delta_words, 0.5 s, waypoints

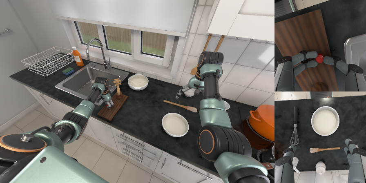R 298 467 424, 0 100 0, -90 0 43, 126, tips 0 -75 146, 12 74 147, -12 74 147. L -226 697 565, -1 100 0, -72 0 69, 12, tips 0 15 128, 12 -15 130, -12 -13 130. Base. Head 26 44. Camera 712, 0 69 72, 100 0 0

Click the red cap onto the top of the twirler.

R right 0 L right 9 up 82 away 9 tipaway 7 close 12t500495499i500505498m500504499 B500500500
